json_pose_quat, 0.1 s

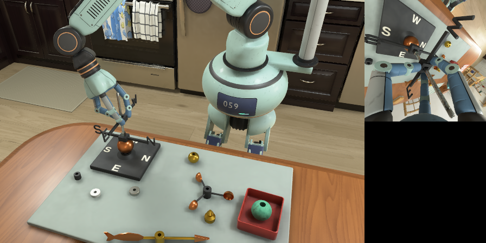R 396 -285 176, 0 49 -87, 1 87 49, 23, tips 0 -18 133, 19 9 151, -19 9 152. Base. Camera 1069 143 720, -76 -27 -59, -33 94 -1
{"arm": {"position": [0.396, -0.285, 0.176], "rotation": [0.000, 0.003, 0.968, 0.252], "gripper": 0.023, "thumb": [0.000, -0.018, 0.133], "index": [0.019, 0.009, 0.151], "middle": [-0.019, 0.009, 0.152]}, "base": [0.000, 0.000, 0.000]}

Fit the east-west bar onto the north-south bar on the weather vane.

{"arm": {"position": [0.396, -0.285, 0.145], "rotation": [0.001, 0.003, 0.968, 0.250], "gripper": 0.009, "thumb": [0.000, -0.017, 0.132], "index": [0.010, 0.008, 0.149], "middle": [-0.010, 0.007, 0.148]}}
